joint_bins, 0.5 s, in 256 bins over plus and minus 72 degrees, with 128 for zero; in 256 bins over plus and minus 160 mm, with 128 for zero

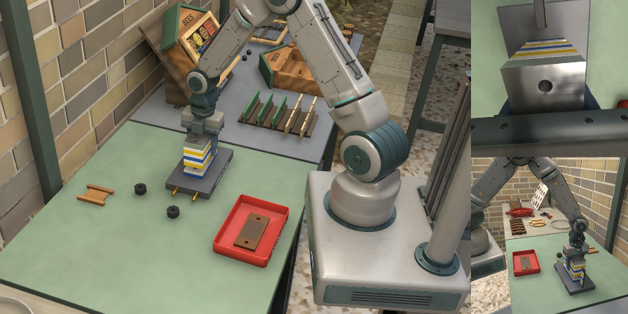R joints 46 41 11 108 -14 32 -100, 451 -294 83, 0 0 -100, -97 26 0, 56. Torso joints 570. Base. Camera 339 897 944, 1 -80 -60, -100 -5 5

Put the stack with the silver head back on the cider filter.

127 131 127 128 127 125 129 106 128 128 128 128
